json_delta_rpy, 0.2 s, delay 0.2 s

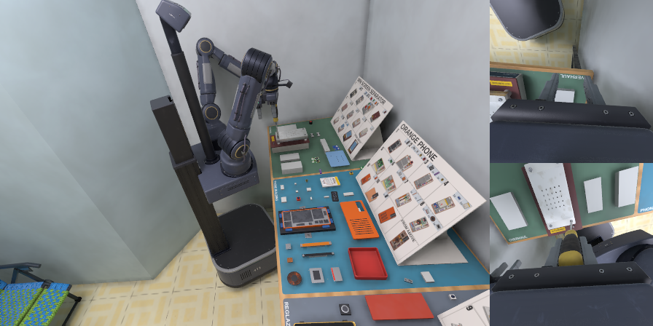R 348 -34 230, 0 0 -100, -54 -84 0, 29. L 365 222 122, 0 0 -100, 42 91 0, 44. Base. Camera -142 -1081 766, 21 79 -57, 91 -37 -19

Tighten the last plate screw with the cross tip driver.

{"right": {"position": {"x": 0.3, "y": 1.0, "z": 0.1}, "rotation": {"roll": 0.0, "pitch": 0.0, "yaw": -23.9}, "grip": 0.00}}
